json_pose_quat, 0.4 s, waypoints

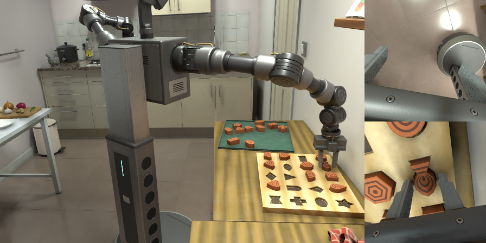R 270 -764 823, 0 0 -100, 50 -87 0, 40. L 371 517 1097, 0 0 -100, 0 -100 0, 110. Base. Camera -939 -1059 1433, 71 62 -34, 65 -76 -5
{"right": {"position": [0.270, -0.764, 0.823], "rotation": [0.002, 0.966, 0.260, 0.001], "gripper": 0.040}, "left": {"position": [0.371, 0.517, 1.097], "rotation": [0.000, -1.000, 0.000, 0.000], "gripper": 0.110}, "base": [0.000, 0.000, 0.000]}

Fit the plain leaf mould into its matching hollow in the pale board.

{"right": {"position": [0.286, -0.743, 0.860], "rotation": [-0.001, 0.971, 0.238, -0.001], "gripper": 0.044}, "left": {"position": [0.371, 0.517, 1.096]}}
